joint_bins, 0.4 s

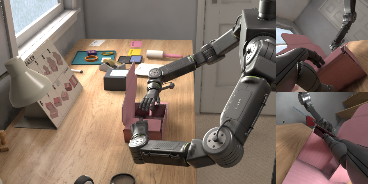R joints 35 40 -56 74 125 -60 -84, 460 -110 765, -13 50 -86, 14 86 48, 25, tips 46 87 62, 22 120 82, 4 129 86, -14 121 82, -34 103 72. L joints 26 48 -49 83 148 -53 -106, 466 139 816, 14 -70 -70, -14 68 -72, 51, tips 13 -8 105, 20 -72 105, 5 -72 105, -8 -34 56, -18 -33 50. Torso joints 702. Base. Camera 227 1391 1590, 18 -89 -43, -98 -19 -2

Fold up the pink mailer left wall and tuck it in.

128 128 128 128 128 128 128 81 130 127 128 128 128 128 128 128 128 128 128 128 128 128 128 176 131 83 157 60 154 209 159 128 128 128 128 128 128 128 128 128 128 128 128 128 128 128 128 128 128 128
